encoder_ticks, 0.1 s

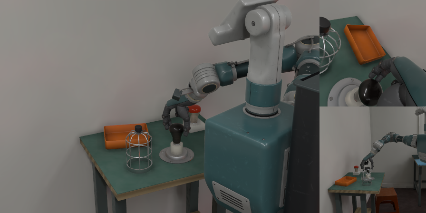R joints 110 64 -116 123 59 -61 68, 512 -200 97, -1 0 -100, 100 1 -1, 60, tips 15 9 124, 24 84 126, 6 85 125, -10 40 66, -21 39 60. Torso joints 533. Camera -570 863 862, 67 -61 -41, -68 -73 -1
3301,2779,730,3448,2715,1349,2821,60,15,9,124,24,84,126,6,85,125,-10,40,66,-21,39,60,533

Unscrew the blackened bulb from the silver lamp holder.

3270,2689,763,3448,2683,1131,3158,60,15,9,125,24,84,126,6,85,125,-10,40,65,-21,39,60,533
